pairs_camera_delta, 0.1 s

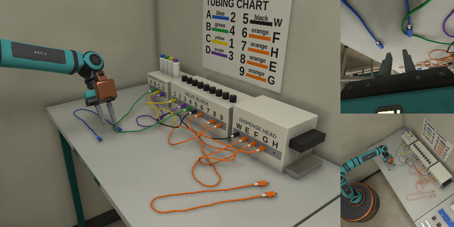R -226 24 1101, 35 92 -15, 85 -24 47, 27. Camera 1384, -3 -91 -42

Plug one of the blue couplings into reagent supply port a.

position x=+14 y=-13 z=+29 rotation rx=-0.1 ry=-1.8 rz=-0.8
